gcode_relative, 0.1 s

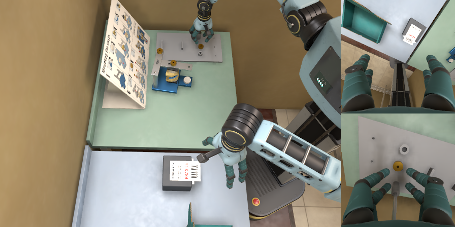R 189 -625 61, 0 1 -100, 98 -21 0, 33, tips 18 -25 131, 19 25 131, -19 24 131, -19 -24 131. L 519 33 386, 0 0 -100, 0 -100 0, 112, tips 19 66 131, 19 -66 131, -19 -66 131, -19 66 131. Camera 774 197 1139, -22 -42 -88, -90 43 2

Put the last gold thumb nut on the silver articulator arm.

T1 G91 G1 X0.0 Y-0.1 Z-7.7 A-0.2 B0.1 C0.1 S33.2
